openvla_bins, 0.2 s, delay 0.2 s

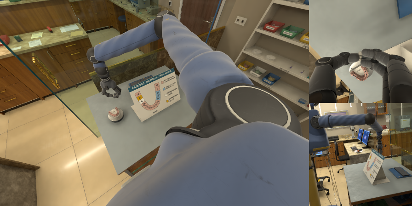R -337 -56 966, 2 61 80, 100 -6 2, 3, tips 0 -14 158, 15 12 160, -15 11 160. Base. Head -45 52. Camera 1731, 0 -61 -79

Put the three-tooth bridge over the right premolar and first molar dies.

137 144 116 128 116 111 0 128 128 128 128 128 128 128 128 128 128 128 128 128 128
